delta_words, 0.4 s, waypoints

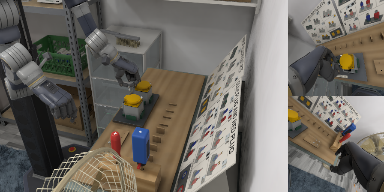R -269 549 704, 0 100 0, 94 0 -33, 26, tips 15 18 124, 15 75 125, 6 43 74, -10 41 66, -21 39 60. L -68 592 959, 0 100 0, -99 0 -14, 0, tips 17 -35 106, 19 -54 108, 6 -43 71, -10 -41 63, -22 -39 57. Base. Camera 743, -1 55 83, 100 1 0

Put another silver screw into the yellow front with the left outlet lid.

R right 0 tipaway 0 open 1t500500500i500500500m500500500r500500500l500500500 L right 4 down 33 away 10 ccw 2t500499499i500501499m500500500r500500500l501500501 B500500500
